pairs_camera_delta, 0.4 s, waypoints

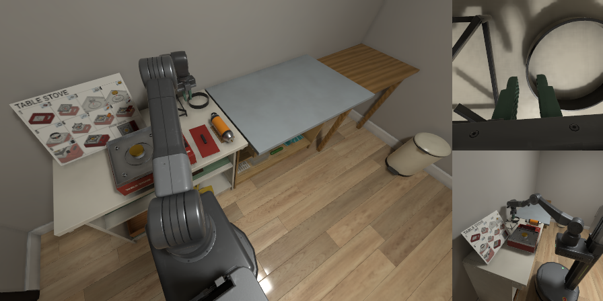R -225 -309 1056, 0 59 81, 86 -41 30, 21. Base. Camera 732, 0 -59 -81

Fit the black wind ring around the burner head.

position x=-1 y=+19 z=+27 rotation rx=+0.3 ry=+0.1 rz=+0.0 | base forward=+0 left=+0 turn_left=+0.0
